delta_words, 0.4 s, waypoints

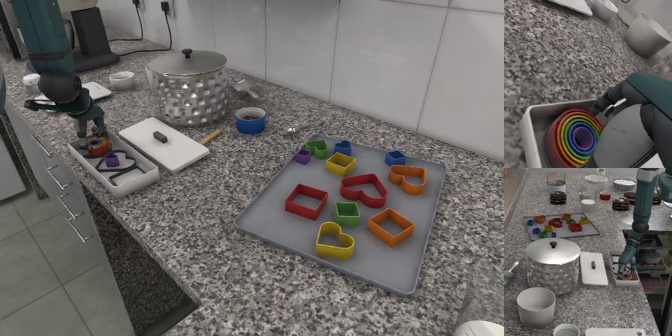R -432 468 833, -12 99 0, 11 1 99, 54, tips 15 0 124, 15 94 125, 6 44 73. Base. Camera 498, -2 56 83, 100 3 0

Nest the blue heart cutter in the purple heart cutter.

R right 3 up 25 tipaway 0 open 1t500499500i500500500m500500501
